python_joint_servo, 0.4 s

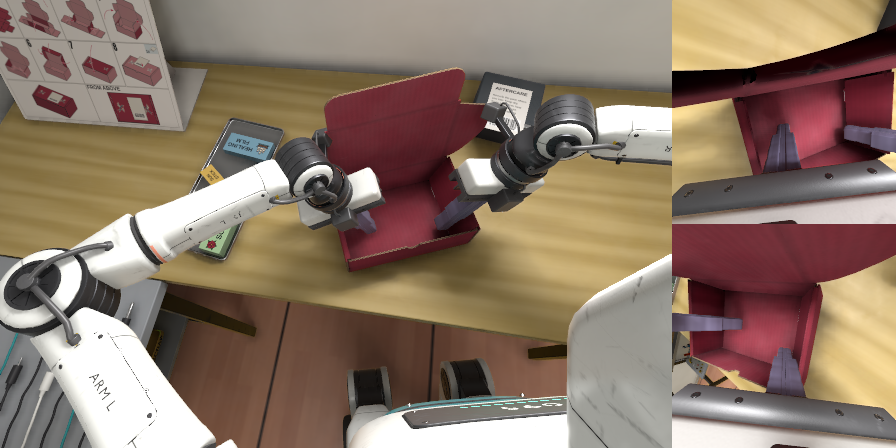R joints 98 36 -104 105 -74 60 57, 425 -39 35, -4 38 -92, 12 -92 -38, 0. L joints 91 44 -97 109 -84 65 -111, 441 97 15, 4 -34 -94, 11 -93 34, 0. Torso joints 268. Base. Camera 185 133 643, 39 4 -92, -8 -99 -8
right.servo_j([1.715, 0.622, -1.811, 1.840, -1.289, 1.047, 0.994])
right.gripper.move(0.000)
left.servo_j([1.587, 0.770, -1.701, 1.895, -1.474, 1.132, -1.932])
left.gripper.move(0.000)
torso.move(0.268)
base.move(0.000, 0.000, 0.000)

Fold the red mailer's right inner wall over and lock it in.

right.servo_j([1.734, 0.682, -1.768, 1.833, -1.220, 1.103, 0.918])
right.gripper.move(0.005)
left.servo_j([1.566, 0.760, -1.711, 1.884, -1.488, 1.108, -1.935])
torso.move(0.267)
